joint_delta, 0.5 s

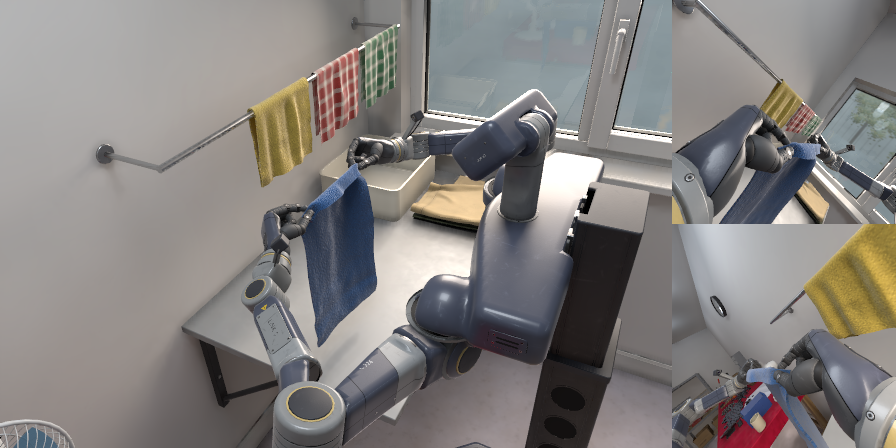R joints 82 103 -93 103 29 48 146, 438 -160 1212, -18 98 -7, 92 19 34, 0, tips 17 40 123, 17 55 124, 6 45 63, -10 43 56, -22 42 51. L joints 70 102 -91 109 36 31 138, 441 62 1210, -21 -97 -7, -92 23 -33, 0, tips 16 -40 123, 17 -55 124, 6 -45 63, -10 -43 56, -22 -42 51. Torso joints 520. Base. Camera -112 825 1808, 44 -70 -56, -87 -49 -7

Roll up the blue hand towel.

R500499499499499501499500t502531484i506470483m500500500r500500500l500500500 L501499499499499501499500t503470485i506529484m500500500r500500500l500500500 B500500500
